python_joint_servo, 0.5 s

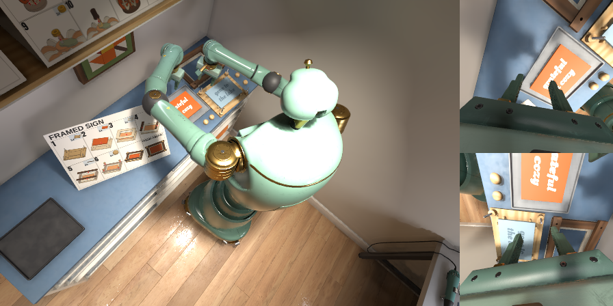R joints 70 -8 -58 50 88 -120 -42, 551 26 913, 0 -1 -100, 75 66 0, 58. L joints 84 25 -92 63 112 -94 18, 587 197 895, 0 0 -100, -75 -66 0, 52. Torso joints 348. Base. Camera -123 506 1986, 23 -36 -90, -41 -88 24
right.servo_j([1.224, -0.145, -1.013, 0.871, 1.531, -2.097, -0.739])
right.gripper.move(0.058)
left.servo_j([1.470, 0.444, -1.606, 1.099, 1.947, -1.638, 0.317])
left.gripper.move(0.052)
torso.move(0.348)
base.move(0.000, 0.000, 0.000)

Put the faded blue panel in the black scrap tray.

right.servo_j([1.206, -0.102, -1.007, 0.917, 1.540, -2.110, -0.717])
right.gripper.move(0.054)
left.servo_j([1.467, 0.433, -1.611, 1.128, 1.939, -1.637, 0.336])
left.gripper.move(0.048)
